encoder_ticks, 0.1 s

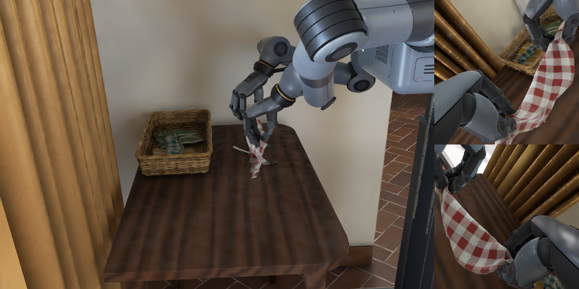R joints -12 29 4 130 -140 79 169, 420 -190 188, 0 0 -100, 90 43 0, 5, tips 17 36 122, 24 56 124, 6 59 124, -14 63 120. L joints 85 51 -114 136 16 -60 111, 407 -21 188, 0 -7 -100, -92 38 -3, 0, tips 17 -38 123, 24 -52 124, 6 -52 124, -13 -48 121. Torso joints 723. Base. Camera 538 1063 648, -1 -92 -40, -100 3 -4
1909,2374,2099,3525,455,2945,3966,5,17,36,122,24,56,124,6,59,124,-14,63,120,3019,2630,746,3590,2235,1367,3311,0,17,-38,123,24,-52,124,6,-52,124,-13,-48,121,723,0,0,2048

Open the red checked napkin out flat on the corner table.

1854,2305,2051,3562,381,2933,3936,0,18,39,121,24,53,123,6,58,124,-14,63,121,2974,2684,695,3629,2135,1363,3324,0,18,-44,121,24,-47,122,6,-52,124,-13,-48,121,723,0,0,2048
